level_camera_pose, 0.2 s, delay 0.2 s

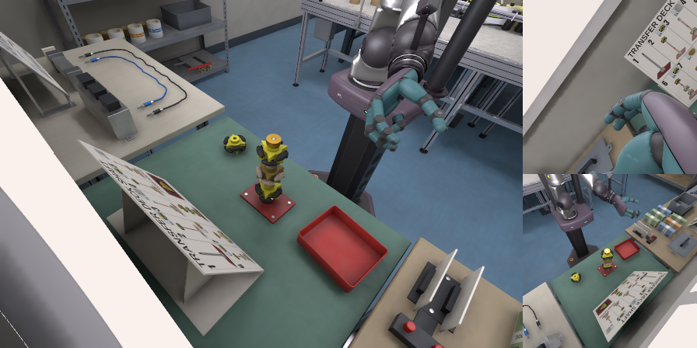R 254 258 328, 24 17 -96, -94 28 -19, 60, tips 15 10 124, 24 84 125, 6 84 125, -10 40 66, -21 39 59. Camera 655, 3 74 67, 100 -4 0
R563565332524517404406528481060t500500500i500500500m500500500r500500500l500500500

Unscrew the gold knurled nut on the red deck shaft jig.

R561566335532539414407529478041t500507500i500494500m500494500r500500499l501500500
